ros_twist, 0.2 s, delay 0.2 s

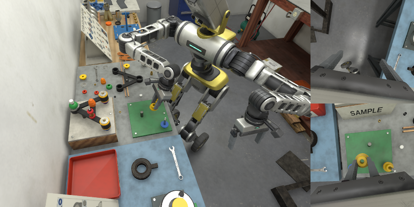R 396 17 140, 31 -13 -94, -38 -93 1, 29. L 303 434 208, 13 22 -97, 87 -50 0, 110. Base. Camera 793 411 836, -45 -44 -78, -73 68 3

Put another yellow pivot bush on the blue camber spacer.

right_twist: {linear: {x: -0.019, y: 0.116, z: -0.048}, angular: {x: -0.03, y: 0.03, z: 0.22}}
right_gripper: {position: 0.000}
left_twist: {linear: {x: 0.000, y: 0.000, z: 0.000}, angular: {x: 0.00, y: 0.00, z: 0.00}}
left_gripper: {position: 0.110}
cmd_vel: {linear: {x: 0.000, y: 0.000}, angular: {z: 0.00}}
